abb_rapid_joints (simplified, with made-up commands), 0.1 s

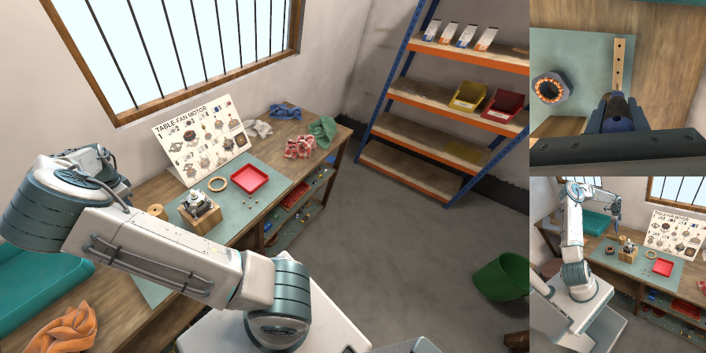R joints -46 53 -46 83 42 61 64, 629 191 161, 2 1 -100, 96 29 2, 31. Torso joints 589. Base. Camera -14 100 780, 53 -43 -73, -63 -77 0
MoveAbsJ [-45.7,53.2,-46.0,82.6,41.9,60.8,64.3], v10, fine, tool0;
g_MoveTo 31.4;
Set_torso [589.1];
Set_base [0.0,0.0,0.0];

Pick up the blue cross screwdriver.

MoveAbsJ [-47.4,52.0,-49.7,80.9,41.4,65.4,76.0], v150, fine, tool0;
g_MoveTo 0.2;
Set_base [0.1,0.0,0.0];
